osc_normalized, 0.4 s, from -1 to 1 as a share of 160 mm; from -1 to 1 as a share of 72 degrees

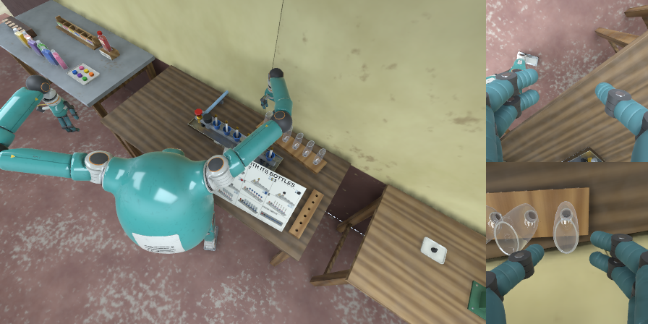R 548 -470 188, 0 0 -100, 66 75 0, 45, tips 0 -32 146, 12 31 147, -12 30 147. L 299 470 315, 0 0 -100, 97 24 0, 56, tips 0 37 145, 12 -36 147, -12 -36 147. Base. Camera -375 -317 1219, 48 -1 -88, 3 -100 3

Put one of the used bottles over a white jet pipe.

[0.000, -0.007, -0.048, -0.001, 0.000, -0.002, 0.28, 0.000, 0.000, 0.000, 0.000, 0.000, 0.000, 0.000, 0.000, 0.000, 0.000, 0.000, 0.000, 0.000, 0.000, 0.000, 0.11, 0.000, 0.000, 0.000, 0.000, 0.000, 0.000, 0.000, 0.000, 0.000, 0.000, 0.000, 0.000]
